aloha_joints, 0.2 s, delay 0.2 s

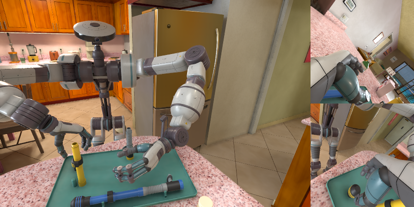R joints 112 44 -105 106 131 -67 -76, 547 -74 110, 0 1 -100, -58 81 1, 64, tips 21 16 153, 30 100 155, 6 100 155. L joints -52 133 31 100 69 35 109, 723 133 165, -10 -97 -20, -99 10 1, 63, tips 22 -16 153, 30 -99 154, 6 -100 154. Torso joints 543. Camera 1204 165 585, -91 17 -38, 17 98 2
[-0.905, 2.315, 0.544, 1.751, 1.208, 0.619, 1.904, 0.53, 0.022, -0.016, 0.153, 0.030, -0.099, 0.154, 0.006, -0.100, 0.154, 1.951, 0.773, -1.826, 1.855, 2.282, -1.167, -1.321, 0.53, 0.021, 0.016, 0.153, 0.030, 0.100, 0.155, 0.006, 0.100, 0.155, 0.543]

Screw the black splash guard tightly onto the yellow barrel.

[-0.910, 2.316, 0.544, 1.749, 1.209, 0.621, 1.903, 0.54, 0.022, -0.015, 0.153, 0.030, -0.100, 0.154, 0.006, -0.100, 0.154, 1.926, 0.765, -1.833, 1.848, 2.270, -1.170, -1.349, 0.54, 0.021, 0.016, 0.153, 0.030, 0.100, 0.155, 0.006, 0.100, 0.155, 0.544]
